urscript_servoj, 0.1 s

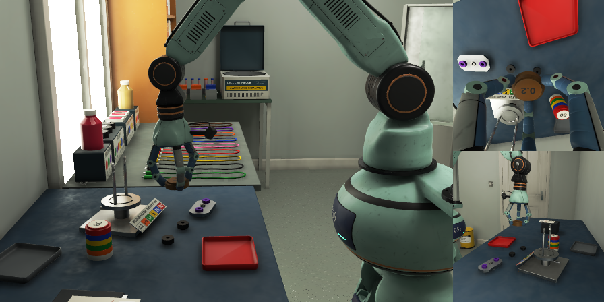R joints 6 32 105 -1 42 -49, 476 -55 151, -5 -1 -100, 72 70 -5, 50, tips 0 -34 146, 28 16 146, -28 17 146. Torso joints 319. Base. Camera 416 1029 516, -5 -96 -26, -100 5 0
servoj([0.1051, 0.5615, 1.8280, -0.0156, 0.7334, -0.8625])
rq_move(166)
set_thumb([0.000, -0.034, 0.146])
set_index([0.028, 0.016, 0.146])
set_middle([-0.028, 0.017, 0.146])
set_torso([0.319])
set_base([0.000, 0.000, 0.0000])

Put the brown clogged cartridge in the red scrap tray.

servoj([0.0523, 0.5663, 1.9535, -0.0195, 0.6298, -0.8057])
rq_move(192)
set_thumb([0.000, -0.021, 0.142])
set_index([0.013, 0.008, 0.141])
set_middle([-0.011, 0.007, 0.139])
